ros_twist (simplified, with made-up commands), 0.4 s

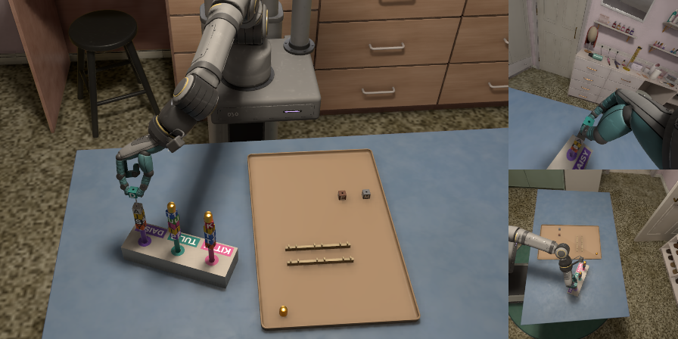R 605 -246 1032, 41 -12 -90, -28 -96 0, 5, tips 13 26 104, 13 50 106, 5 38 54. Base. Camera 1371 -81 1852, -70 5 -71, 8 100 0

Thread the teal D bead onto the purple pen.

twist: {linear: {x: -0.002, y: 0.003, z: -0.030}, angular: {x: 0.00, y: 0.00, z: 0.00}}
gripper: {position: 0.000}
thumb: {thumb_x: 0.000, thumb_y: 0.000, thumb_z: 0.000}
index: {index_x: 0.000, index_y: 0.000, index_z: 0.000}
middle: {middle_x: 0.000, middle_y: 0.000, middle_z: 0.000}
cmd_vel: {linear: {x: 0.000, y: 0.000}, angular: {z: 0.000}}
